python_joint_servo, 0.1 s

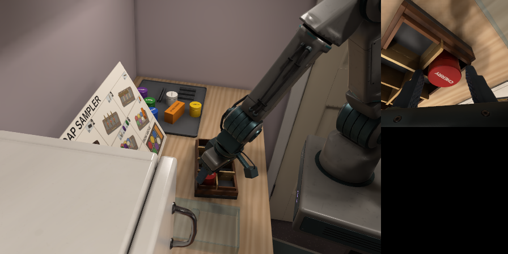R joints -52 22 -17 132 -35 20 95, 418 186 913, 31 -15 -94, 44 90 0, 57. Torso joints 530. Camera 286 813 1521, 24 -78 -58, -94 -34 7
arm.servo_j([-0.914, 0.392, -0.301, 2.310, -0.602, 0.349, 1.658])
arm.gripper.move(0.057)
torso.move(0.530)

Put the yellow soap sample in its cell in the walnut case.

arm.servo_j([-0.863, 0.344, -0.266, 2.305, -0.568, 0.393, 1.591])
